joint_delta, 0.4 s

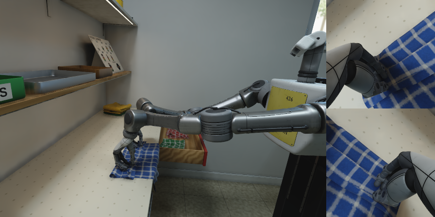R joints 53 22 -26 66 34 -93 30, 763 -216 829, -38 2 -93, 93 -3 -38, 8, tips 17 38 135, 25 63 135, 7 63 135, -12 63 132. L joints 81 10 -78 42 76 -68 44, 783 -16 831, -38 4 -92, -92 9 38, 8, tips 17 -39 135, 25 -63 135, 6 -62 135, -11 -64 131. Torso joints 683. Base. Camera 681 741 1313, -5 -96 -26, -100 3 7

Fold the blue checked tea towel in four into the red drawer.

R494500500505498501501500t500500500i500500500m500500500r500500500 L495505499512496501508499t500500500i500500500m500500501r500500500 B500500500
